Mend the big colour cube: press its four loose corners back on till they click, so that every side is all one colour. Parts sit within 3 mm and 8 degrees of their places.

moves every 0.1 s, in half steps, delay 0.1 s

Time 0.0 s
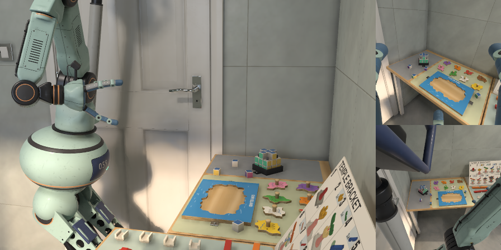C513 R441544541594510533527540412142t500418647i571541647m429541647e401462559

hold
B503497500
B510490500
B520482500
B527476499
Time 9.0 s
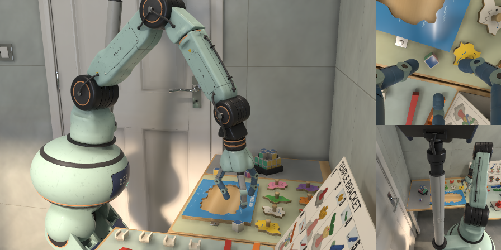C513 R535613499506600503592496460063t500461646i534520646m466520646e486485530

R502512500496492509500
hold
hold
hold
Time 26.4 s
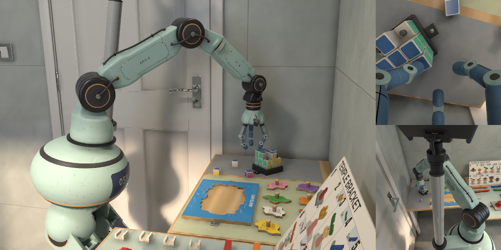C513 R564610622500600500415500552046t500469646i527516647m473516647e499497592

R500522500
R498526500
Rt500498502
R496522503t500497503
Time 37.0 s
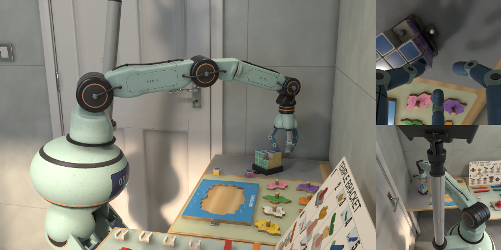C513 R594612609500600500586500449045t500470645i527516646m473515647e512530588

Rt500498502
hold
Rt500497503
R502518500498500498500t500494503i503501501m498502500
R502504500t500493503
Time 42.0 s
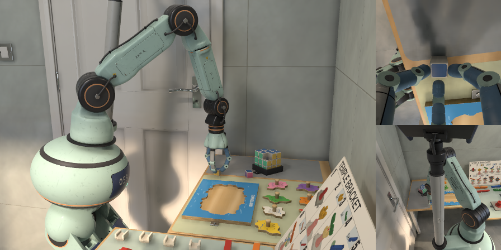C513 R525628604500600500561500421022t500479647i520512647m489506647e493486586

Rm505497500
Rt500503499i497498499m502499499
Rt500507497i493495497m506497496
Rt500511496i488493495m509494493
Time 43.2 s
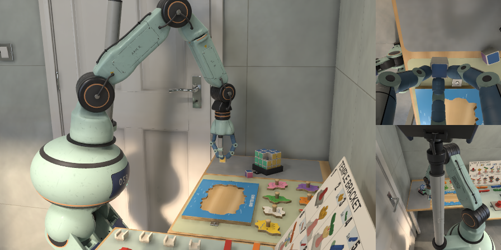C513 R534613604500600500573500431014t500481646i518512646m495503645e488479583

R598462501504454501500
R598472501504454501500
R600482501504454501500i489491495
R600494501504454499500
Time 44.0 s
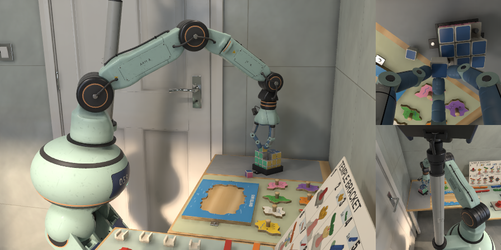C513 R576606604496600504600504493015t500481646i518512646m495503645e504502582

hold
hold
hold
R498508498500496500500
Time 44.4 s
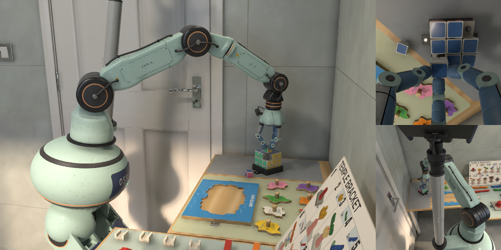C513 R578606604497600504600504497015t500481646i518511646m495503645e505503582

R498516498500494500500
R500520500
R500518500
R500516500
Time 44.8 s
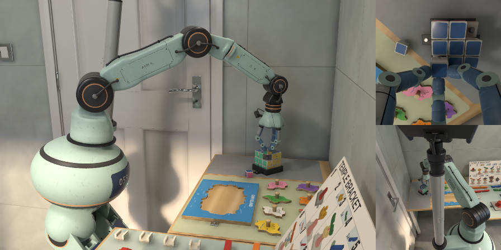C513 R578609604497600504600503500015t500481646i518511646m495503645e506505583

R500512502
R500508502
hold
hold
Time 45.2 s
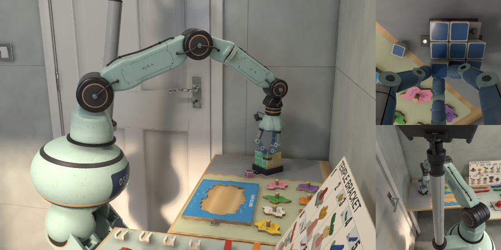C513 R578611604497600504600503500015t500481646i518511646m495503645e506506583

hold
R500500500500498500500t500505498i494495497m504498498
Rt500501500i499500500m501500500
Rt500498500i502501500m498501500
Rt500496500i504502500m496502500
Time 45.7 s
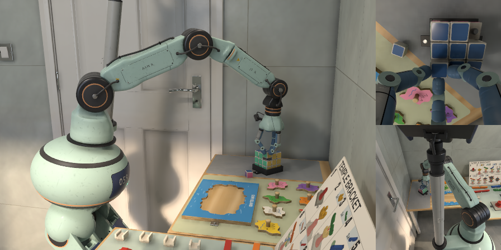C513 R578611604497600504600503501016t500481647i518512646m495503646e506506583

R500500500t500490500i509505500m485509500
R500498500t500486500i513506500m479512501
R500494500t500492500i509504500m482510501
R498490500t500498500i503500500
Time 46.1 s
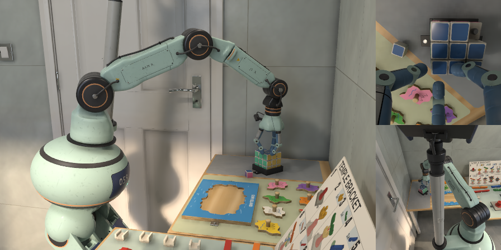C513 R578611604497600504600503501036t500471647i526516647m484510646e506506583

R495486497498500498500i497498500m496502500
R488482492497500496500
R481490485495502495500
R476500480493502495500
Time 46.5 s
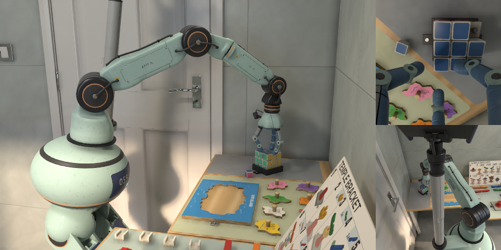C513 R577608603498600503600502501047t500469647i528516647m474515646e505503582

R481512485
R490516492498500498500
R495522497
R498522498
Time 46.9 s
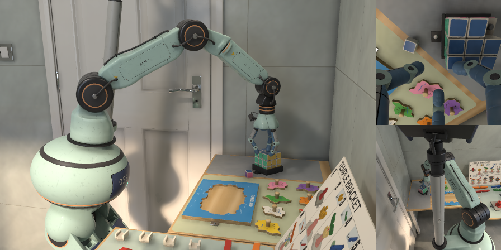C513 R573610600501600500600499500046t500469647i527516647m474516646e503499582

R500522500
R500524498
R498522498i502502502
Ri503502503
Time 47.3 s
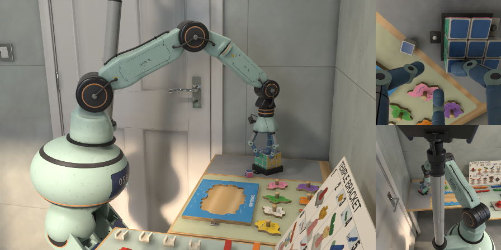C513 R573612601502600501600498500044t500469647i525514644m474516646e503500582

Ri503503504
Ri504503505
R497516496t500497500i507505505m497501500
R497502496i508506505
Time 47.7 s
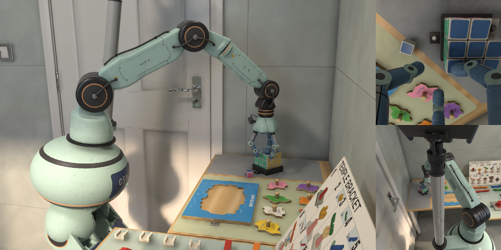C513 R573612601502600501600498500044t500469647i525514644m474516646e503499582

R495486497496500501500i508506505
R480474492501508485500i508506504m499501500
R460468483506516470500i502502501
R438482473506524476500i498498498
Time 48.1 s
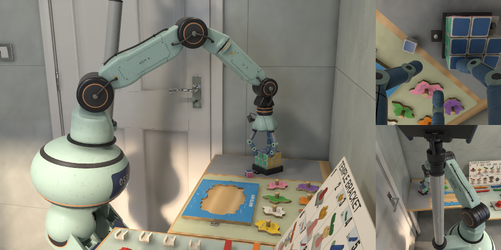C513 R571609600506600501600494498054t500466647i533520649m471517646e500494581

R429508471506530491500i496497497
R447544480504532501500
R469568486502532508500
R484566493498526523500
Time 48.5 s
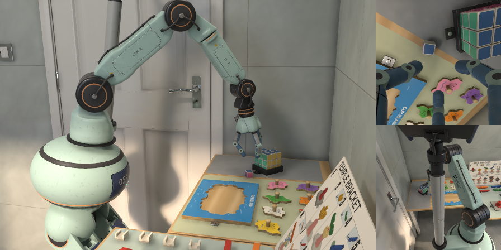C513 R558613594517599503595484474052t500466647i530517647m471517647e495485578

R493548497496520531500
R498524498496512523500
hold
R500500500
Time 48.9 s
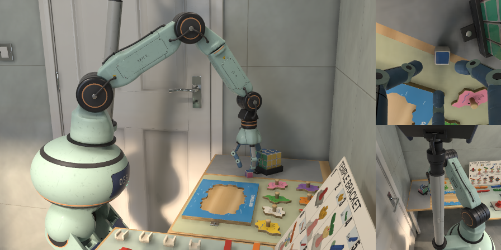C513 R556622593501600500592499462052t500466647i529517647m471517647e500493579

hold
hold
hold
R505502507
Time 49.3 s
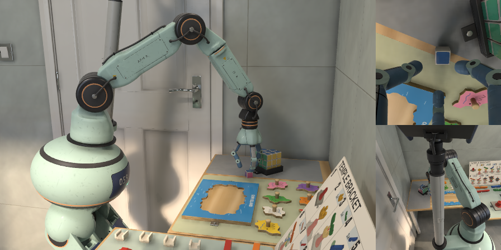C513 R556622593501600500593499462052t500466647i529517647m471517647e500493579

R511502514
R508502511
hold
hold
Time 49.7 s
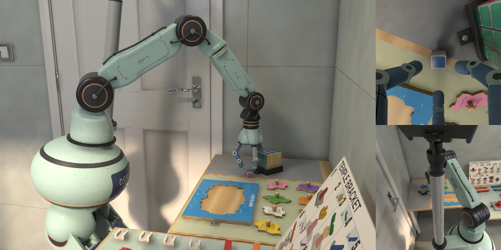C513 R558622595501600500593499462052t500466647i529517647m471517647e501495580

R500510502t500506500i496497500m504498500
R500520502
R500524502t500506500m504498500
R500522500t500506500i496498500m504497500
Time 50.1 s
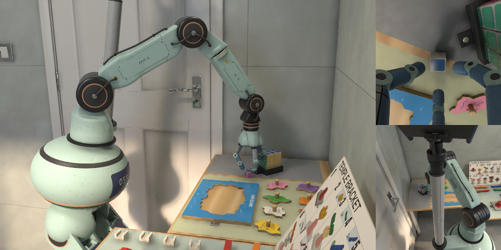C513 R558625596501600500593499462044t500471647i527515647m474515646e501496580

R500518500t500506500i496498500m504497500
R500512500t500506500i496498500m504497500
Rt500506500i496498500m504498500
Rt500506500i496498500m504498500
